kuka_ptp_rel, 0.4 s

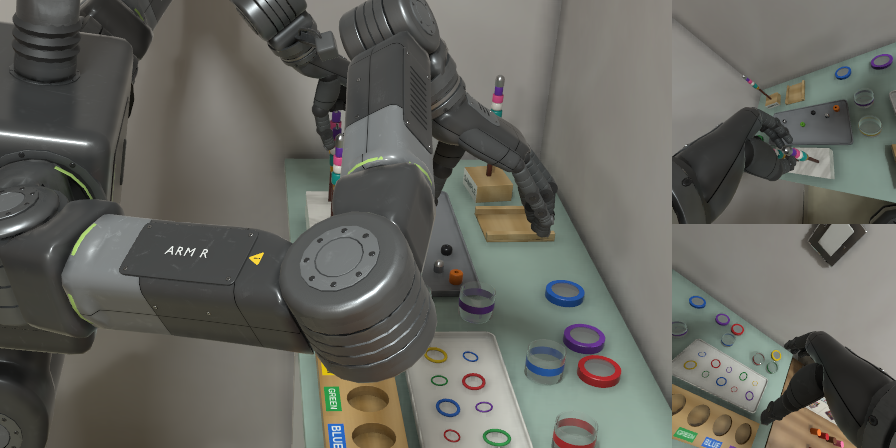R joints 110 35 -72 114 -107 101 -106, 471 -98 1055, 0 0 -100, 100 0 0, 96, tips 15 -12 123, 21 106 124, 4 106 125, -13 107 122, -28 104 102. L joints 143 71 -119 144 74 -93 99, 366 288 961, 0 -1 -100, -87 -49 1, 19, tips 15 -30 125, 24 -64 126, 6 -64 126, -10 -40 65, -22 -39 59. Torso joints 208. Base. Camera 235 -1071 1584, 8 87 -48, 100 -7 4

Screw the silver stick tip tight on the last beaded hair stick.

R: PTP_REL {A1 0.11, A2 -0.03, A3 0.06, A4 0.04, A5 0.08, A6 0.10, A7 0.06}
L: PTP_REL {A1 -3.21, A2 -15.51, A3 -0.83, A4 -9.86, A5 16.43, A6 -11.95, A7 39.80}
L: GRIP(7.3)
L: SET_thumb({thumb_x 0.1, thumb_y -5.9, thumb_z 0.0})
L: SET_index({index_x -1.0, index_y 7.1, index_z 0.0})
L: SET_middle({middle_x 1.0, middle_y 6.1, middle_z 0.0})
